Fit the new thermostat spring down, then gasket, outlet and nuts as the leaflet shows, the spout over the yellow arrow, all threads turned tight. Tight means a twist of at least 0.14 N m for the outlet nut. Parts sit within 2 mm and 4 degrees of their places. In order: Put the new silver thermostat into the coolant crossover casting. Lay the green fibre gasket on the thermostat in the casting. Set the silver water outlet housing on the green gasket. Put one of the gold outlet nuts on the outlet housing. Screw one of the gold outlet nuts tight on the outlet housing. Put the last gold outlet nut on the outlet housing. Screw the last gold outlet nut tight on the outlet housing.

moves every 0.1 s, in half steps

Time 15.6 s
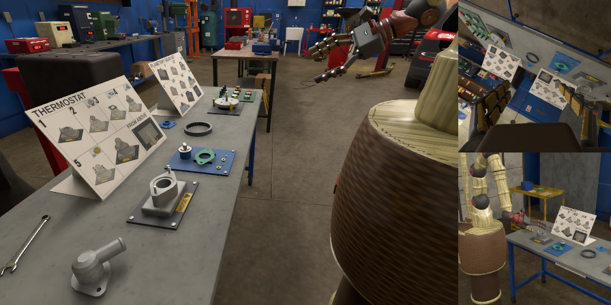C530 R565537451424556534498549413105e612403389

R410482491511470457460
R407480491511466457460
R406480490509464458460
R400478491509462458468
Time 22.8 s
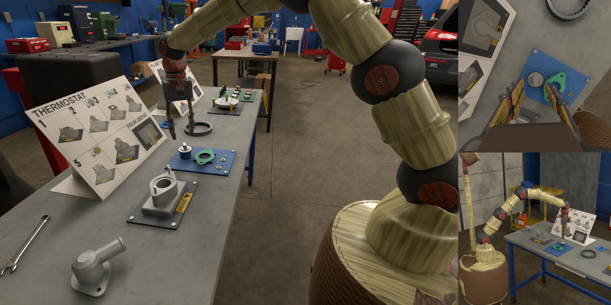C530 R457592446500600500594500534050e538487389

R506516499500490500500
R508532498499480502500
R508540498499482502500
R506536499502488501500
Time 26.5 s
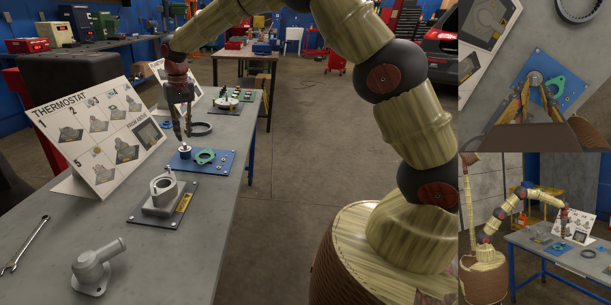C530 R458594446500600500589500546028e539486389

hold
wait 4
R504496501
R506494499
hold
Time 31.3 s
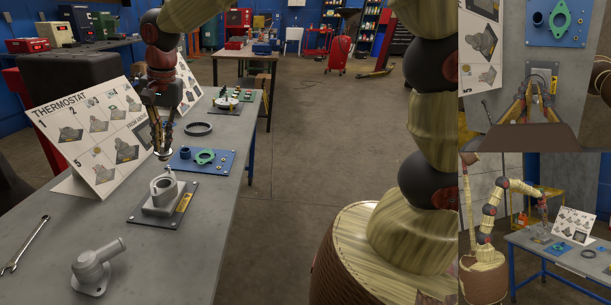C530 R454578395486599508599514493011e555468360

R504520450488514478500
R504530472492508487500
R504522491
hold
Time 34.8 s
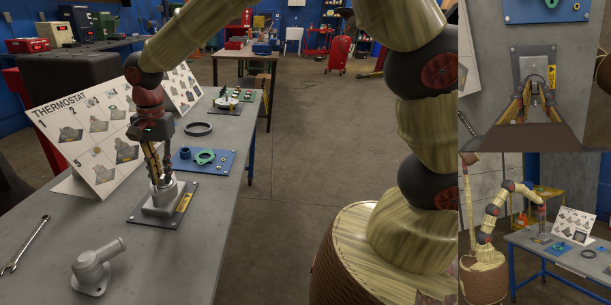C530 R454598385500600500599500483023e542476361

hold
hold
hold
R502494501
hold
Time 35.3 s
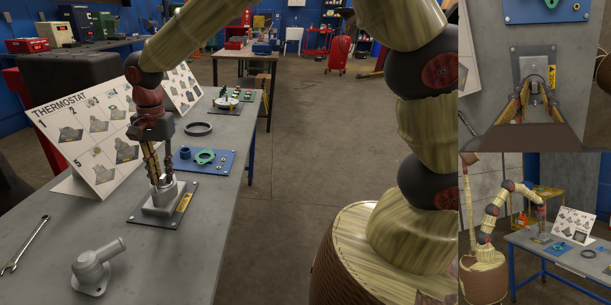C530 R454597385500600500599500483026e542476361

R504480501
R504456501
R502448501
R502466501
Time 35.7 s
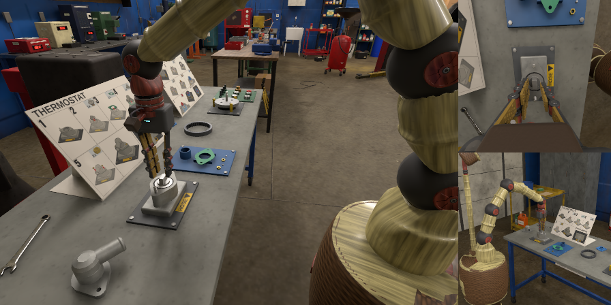C530 R454591386500600500599500483026e545474360

R504492501500500500500
hold
R503498499
R504480505503492507540
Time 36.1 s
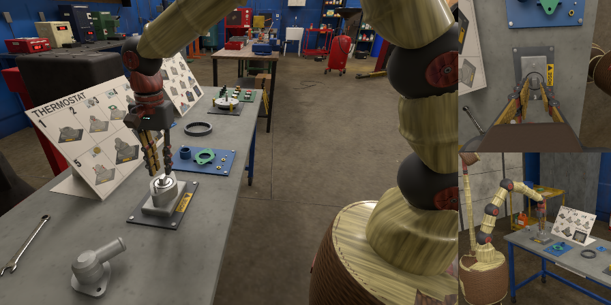C530 R454590385500600500599500483026e545473360

R505452511509478515540
R513432530517460525540
R524436554522446529540
R532456581526436527540
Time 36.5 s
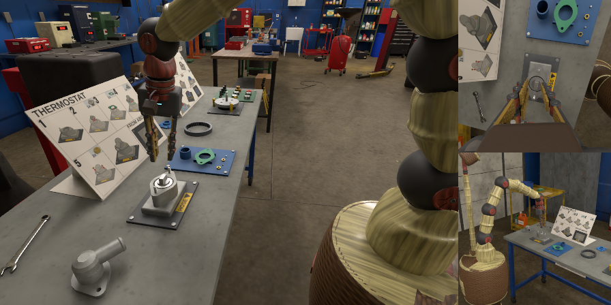C530 R456580391484598509598515508032e558466358

R537474604529434522540
R539486612531434515540
R542492614528436509540
R540498606525444502540
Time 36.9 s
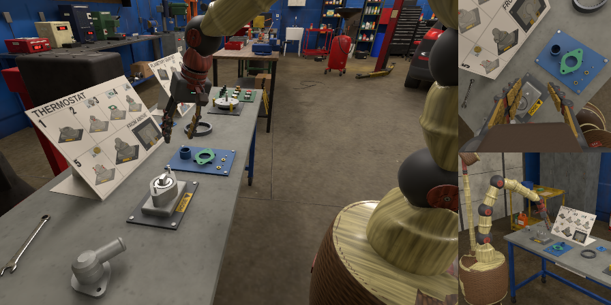C530 R464577413467593516581520555066e570463360

R536500594519454496540
R531500573514464493540
R524500554508472491540
R523506552507474490540
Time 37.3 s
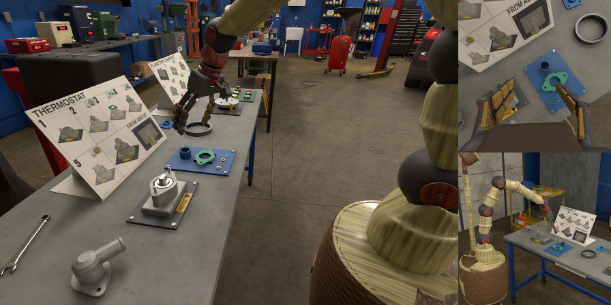C530 R470577427465592516565511575097e571464365

R527518561506466487500
R528538566507458483500
R525564557503454481500
R516586537502456479500
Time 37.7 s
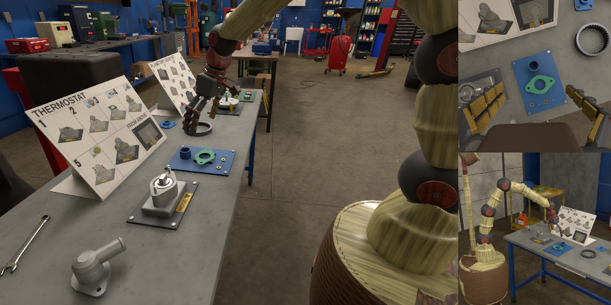C530 R475585440472596510540502592132e565468375

R511596517499462483500
R506592502499470487500
R505576496498482492500
R502550497501492496500
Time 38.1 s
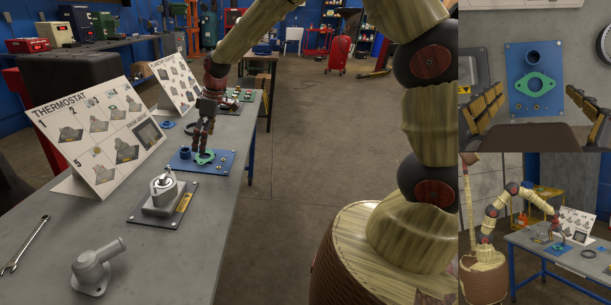C530 R477604443481598503518501598132e556476384

R501522498
R501502498
hold
hold
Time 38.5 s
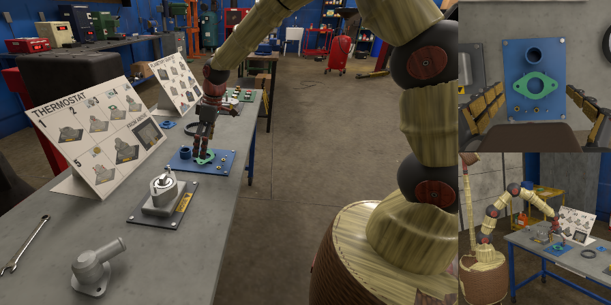C530 R477607442481598503518500598132e554477385

R502514501
R502532501
R502542501
R502538501
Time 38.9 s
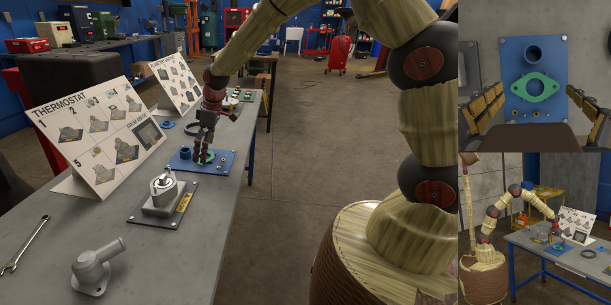C530 R476613443482598503518500598132e552479387

R503522499
hold
hold
R503496499501500503482
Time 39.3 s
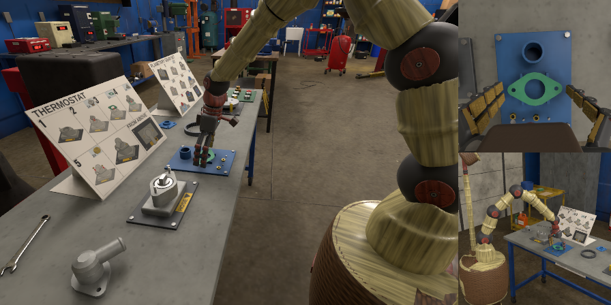C530 R477616443481598503518500598132e551481388

hold
R502498501500500500500
hold
hold
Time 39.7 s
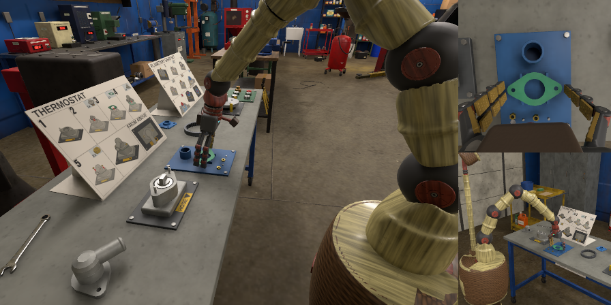C530 R476616443481598503518500598122e551481388

hold
R503492499
R503472499
R503454499500500500497
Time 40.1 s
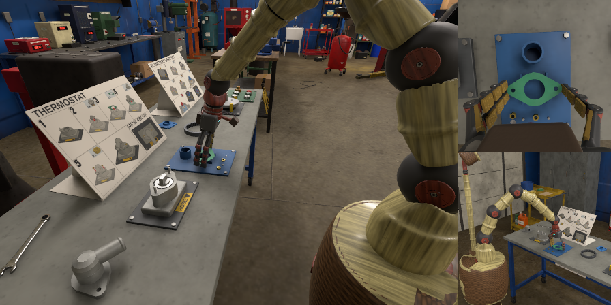C530 R477615443481598503518500598116e552480387

R501460498
R501482498
hold
hold
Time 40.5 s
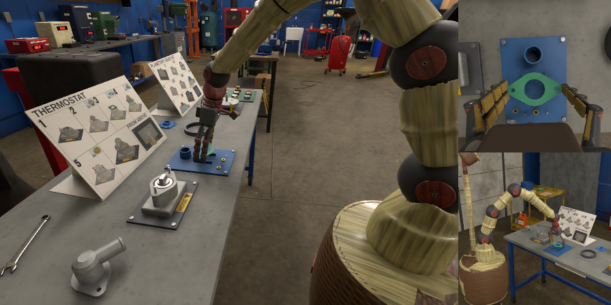C530 R476610443481598503518500598116e554478386

hold
hold
R503468499504500505500
R501438498508500510500
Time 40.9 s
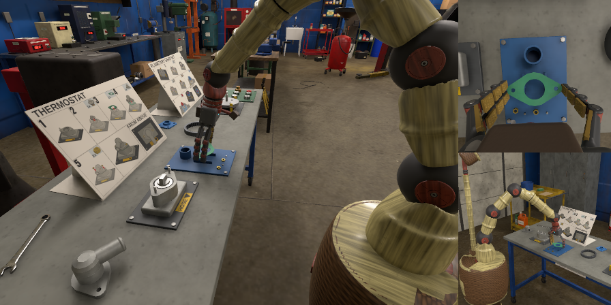C530 R476609443480598504518500598116e555477385

R498408489510500514500
R493404474512500515500
R484416456512502515500
R478436442510502514500
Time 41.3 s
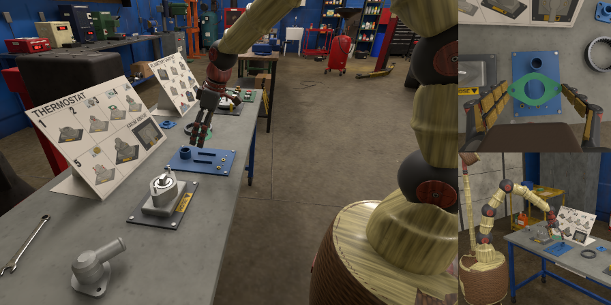C530 R475591438471595512519493598116e565469374

R478462442508500510500
R482478452506500506500
R484492451502500504500
R482492447501500506500
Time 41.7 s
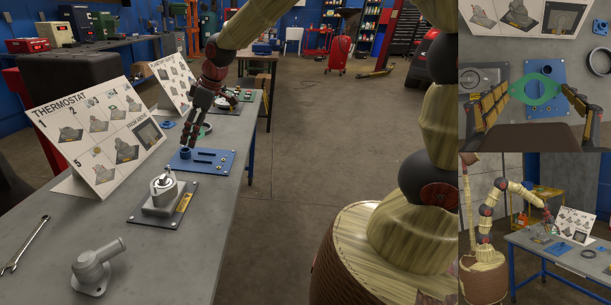C530 R470586428466592517520489597116e568466367

R478494428
R471494409500498500500
R464496395494498494500
R464502392491498489500
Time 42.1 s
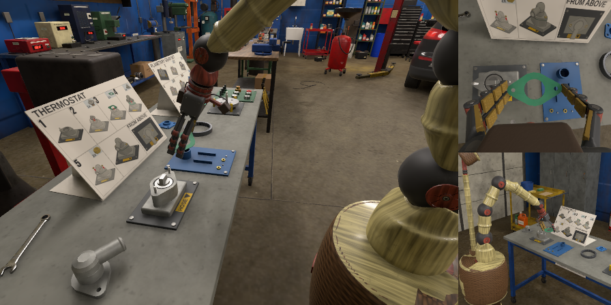C530 R464585413465592517519489597116e567465361

R464504392488500485500
R466508396485500483500
R473522415485498483500
R480538439486498486500
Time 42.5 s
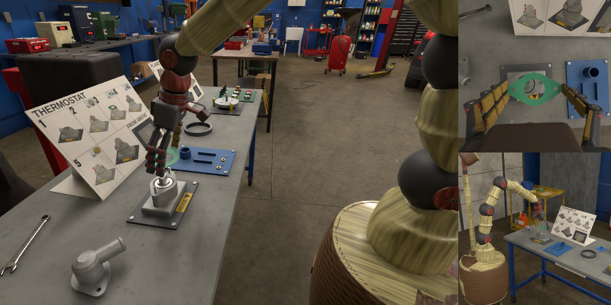C530 R455588390477597509518496598116e559468358

R492548468489498491500
R499544490493500496500
R506526499
hold
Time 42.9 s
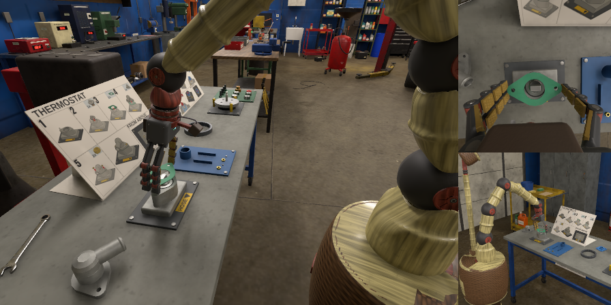C530 R454597385482598504518500598116e552471359

hold
R503498502
hold
R502498501
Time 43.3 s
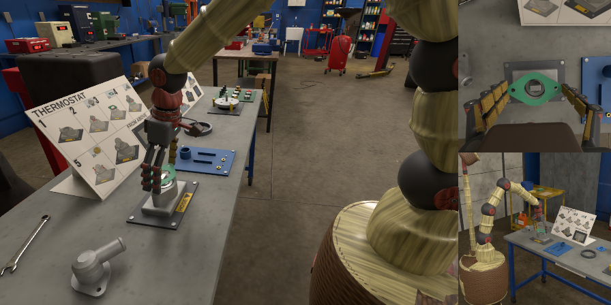C530 R454597385481598504518500598116e552471359

R502496501
R502496501
Re482498505
R502498501
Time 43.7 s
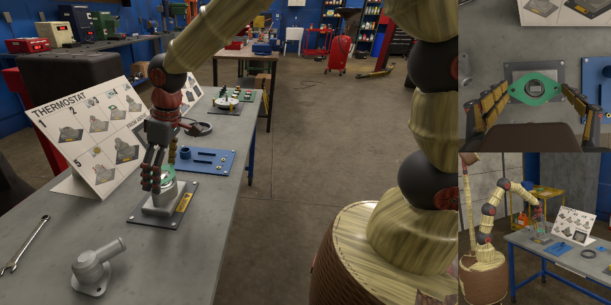C530 R454597385481598503518500598116e552471359

hold
hold
R503500502
R503506502499498502500
R503512502
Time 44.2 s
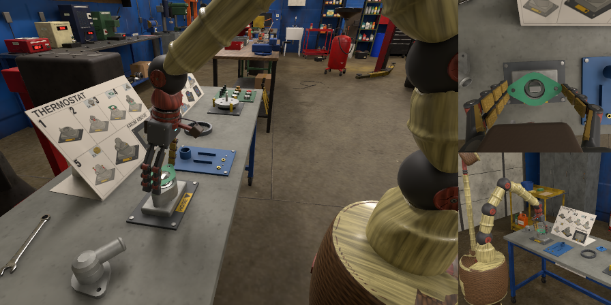C530 R454598386481598503518500598116e551471359

R503512502
R502514501
R502516501
hold
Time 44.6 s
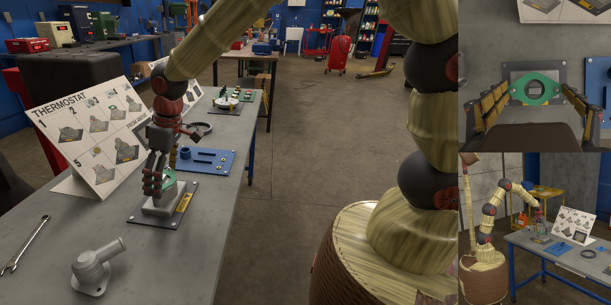C530 R454602386481598503517500599116e549472360

R504502501
hold
hold
R502498501500500500512
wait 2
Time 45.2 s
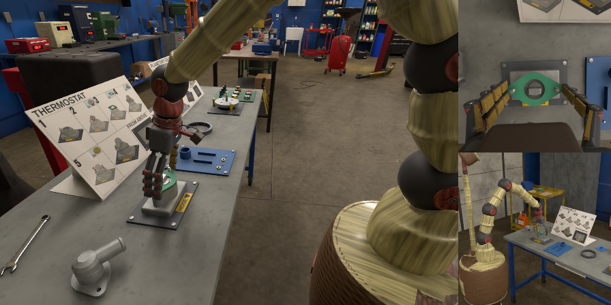C530 R454602386481598503517500599116e549473360

hold
hold
hold
hold
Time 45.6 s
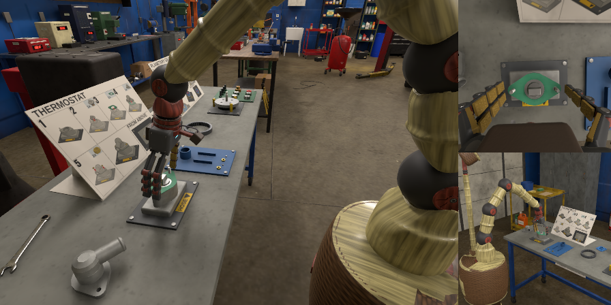C530 R454602386481598503517500599128e549473360

R504496501
hold
hold
R502494501
hold
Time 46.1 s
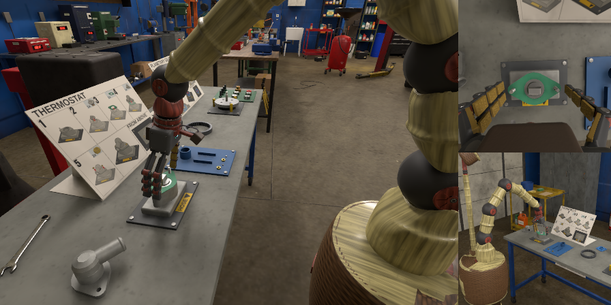C530 R454602386481598503517500599128e549472360

R503480499
R503456499
R503448499
R503466502
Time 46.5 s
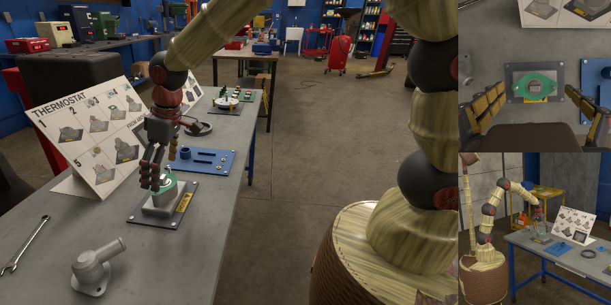C530 R454595386480598503517500599128e552470359

hold
hold
hold
R501462496503490507460
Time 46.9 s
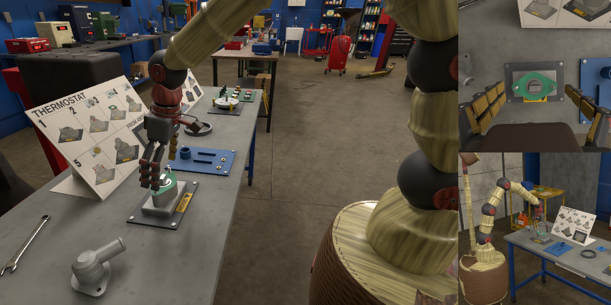C530 R454595386481598503517500599128e553470359

R497428486504480515460
R488410463507470522460
R483424443510466521500
R474448437511470517500
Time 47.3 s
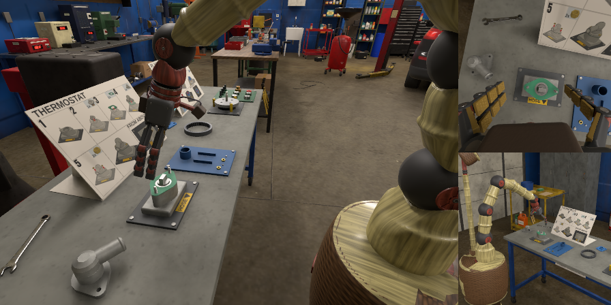C530 R450579378467594504496494600125e563465354

R475472443508478513500
R479488448506482509460
R480492443504480508466
R473492425504474508500
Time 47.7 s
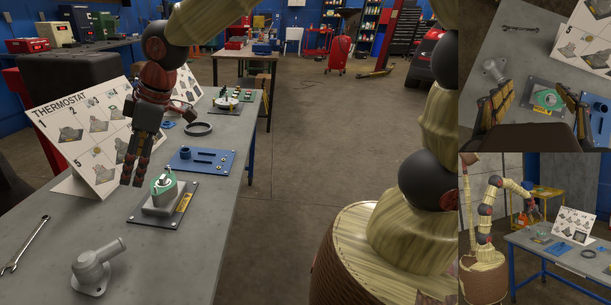C530 R445577366461592504482488598092e565464350

R466494403504466505500
R460498387502460501500
R456502382497458498500
R457512383491454496500
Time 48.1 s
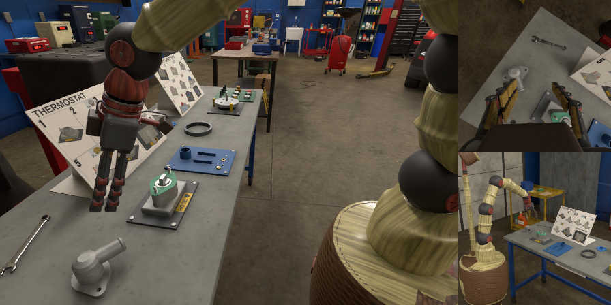C530 R435578343461592494456488589080e558467346

R464526392486454496500
R475552421483456496500
R486574452481464497500
R498580482485476497500
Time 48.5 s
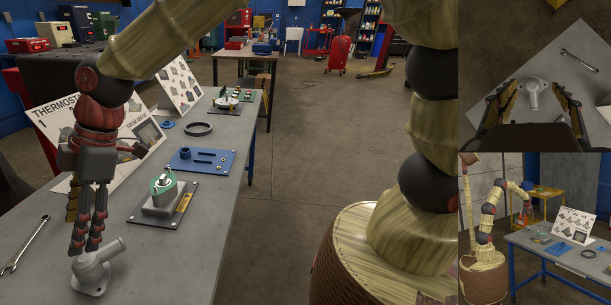C530 R430590329469592474433498574080e545473345

R502566497488488499500
R504536501
R503512502
hold
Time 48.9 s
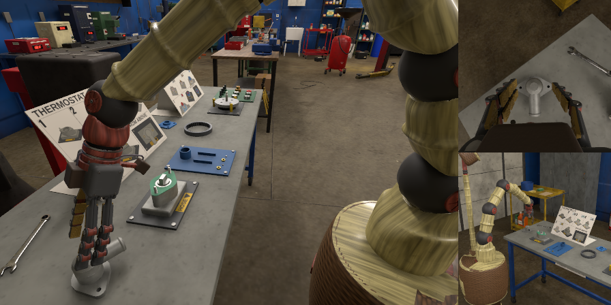C530 R430597328470591470431500572080e540477347

hold
R503512502500500500482
R504526501
R504534501
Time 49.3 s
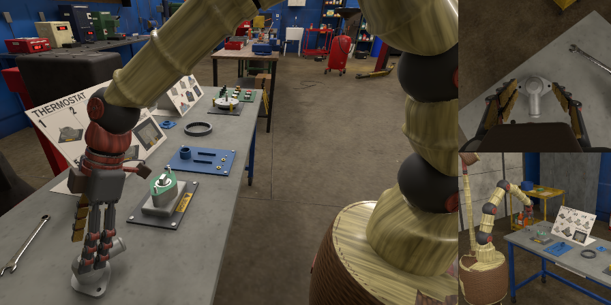C530 R430601329470591470431500572080e539478347

R503532499
R503532499
R506530499
R504518501
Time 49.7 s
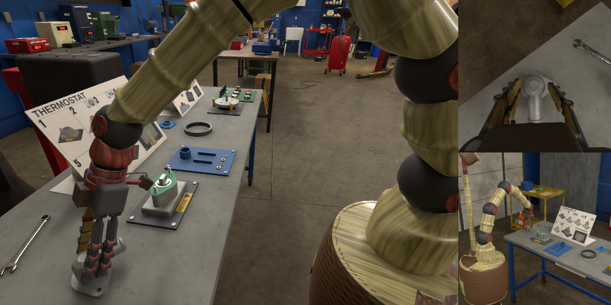C530 R430608328470591470431500572062e536481347

R504504501
hold
R503494499500500500476
hold
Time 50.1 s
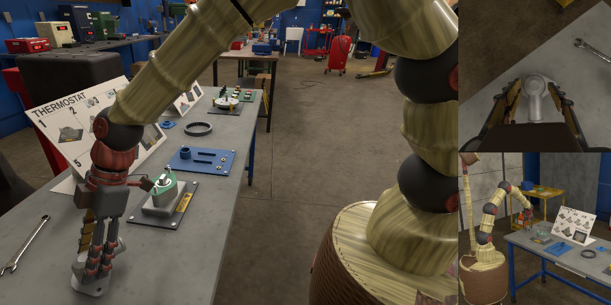C530 R430608328470591470431500572062e535482347

R502496501
hold
hold
hold
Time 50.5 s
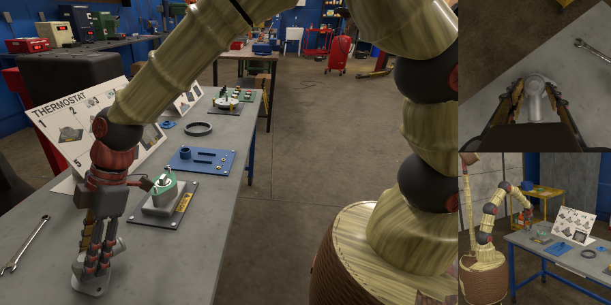C530 R430608328470591470431500572049e535482347

hold
hold
R504494501
R503482499
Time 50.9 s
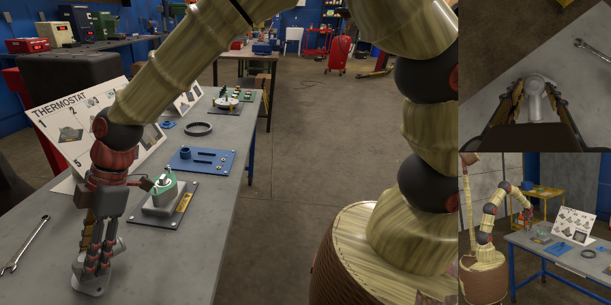C530 R430608328470591470431500572049e535482347

R502468501
R502456501
R503456502
R503468502
